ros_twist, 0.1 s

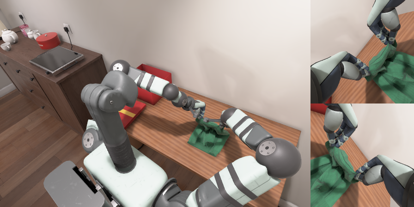R 524 -98 122, 3 13 -99, 95 31 7, 0, tips 14 28 104, 18 41 105, 3 39 105, -11 39 102. L 511 8 125, 5 -13 -99, -99 12 -7, 0, tips 13 -30 105, 18 -41 105, 4 -39 106, -11 -38 102. Base. Camera -92 -342 863, 50 55 -67, 66 -74 -11

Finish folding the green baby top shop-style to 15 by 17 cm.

right_twist: {linear: {x: -0.082, y: -0.011, z: -0.050}, angular: {x: -0.02, y: -0.05, z: 0.00}}
right_gripper: {position: 0.000}
right_thumb: {thumb_x: 0.000, thumb_y: 0.000, thumb_z: 0.000}
right_index: {index_x: 0.000, index_y: 0.000, index_z: 0.000}
right_middle: {middle_x: 0.000, middle_y: 0.000, middle_z: 0.000}
right_ring: {ring_x: 0.000, ring_y: 0.000, ring_z: 0.000}
left_twist: {linear: {x: -0.082, y: -0.008, z: -0.056}, angular: {x: -0.01, y: -0.05, z: 0.00}}
left_gripper: {position: 0.000}
left_thumb: {thumb_x: 0.000, thumb_y: 0.000, thumb_z: 0.000}
left_index: {index_x: 0.000, index_y: 0.000, index_z: 0.000}
left_middle: {middle_x: 0.000, middle_y: 0.000, middle_z: 0.000}
left_ring: {ring_x: 0.000, ring_y: 0.000, ring_z: 0.000}
cmd_vel: {linear: {x: 0.000, y: 0.000}, angular: {z: 0.00}}
